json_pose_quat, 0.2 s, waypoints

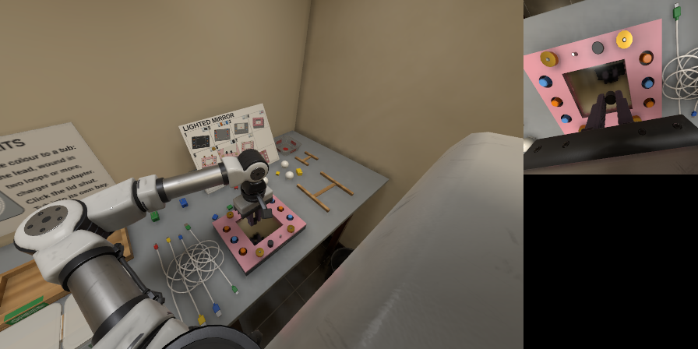R 528 -249 83, 1 0 -100, 0 100 0, 18. Base. Head -38 40. Camera 237 -52 576, 60 -47 -65, -62 -79 0
{"arm": {"position": [0.528, -0.249, 0.083], "rotation": [0.005, -0.002, 1.000, 0.001], "gripper": 0.018}, "base": [0.000, 0.000, 0.000], "head": [-0.665, 0.706]}

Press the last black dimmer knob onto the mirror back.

{"arm": {"position": [0.451, -0.295, 0.082], "rotation": [0.002, -0.005, 1.000, 0.004], "gripper": 0.010}}
